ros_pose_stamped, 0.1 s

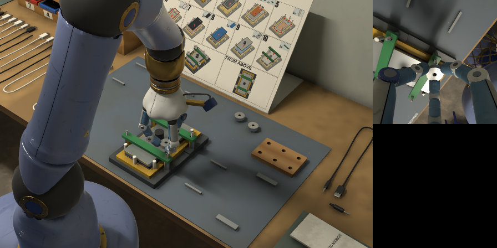R 369 18 95, 1 0 -100, -100 0 -1, 20, tips 0 -18 146, 15 9 146, -15 8 146. Base. Camera -268 -530 865, 60 47 -65, 63 -78 2
pose: {position: {x: 0.3686, y: 0.0176, z: 0.0950}, orientation: {x: -0.706, y: 0.708, z: -0.003, w: 0.002}}
gripper: {position: 0.0196}
thumb: {thumb_x: 0.0000, thumb_y: -0.0180, thumb_z: 0.1455}
index: {index_x: 0.0154, index_y: 0.0091, index_z: 0.1457}
middle: {middle_x: -0.0155, middle_y: 0.0083, middle_z: 0.1463}
base: {forward: 0.0000, left: 0.0000, turn_left: 0.000}

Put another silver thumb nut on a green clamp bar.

pose: {position: {x: 0.3678, y: 0.0171, z: 0.0891}, orientation: {x: -0.708, y: 0.706, z: -0.002, w: -0.001}}
gripper: {position: 0.0049}
thumb: {thumb_x: 0.0000, thumb_y: -0.0094, thumb_z: 0.1416}
index: {index_x: 0.0033, index_y: 0.0021, index_z: 0.1397}
middle: {middle_x: -0.0024, middle_y: 0.0009, middle_z: 0.1392}
base: {forward: -0.0001, left: 0.0000, turn_left: 0.000}
